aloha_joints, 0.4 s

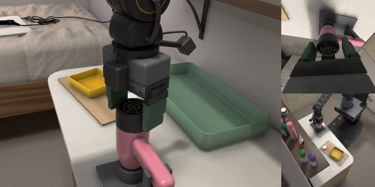R joints 7 26 98 0 55 168, 529 -57 161, 2 0 -100, 9 -100 0, 74. Torso joints 378. Camera 291 -350 403, 57 66 -49, 78 -63 5
[0.121, 0.450, 1.714, 0.001, 0.952, 2.926, 0.79, 0.378]

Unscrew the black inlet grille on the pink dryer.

[0.121, 0.461, 1.724, 0.001, 0.931, 2.935, 0.50, 0.378]
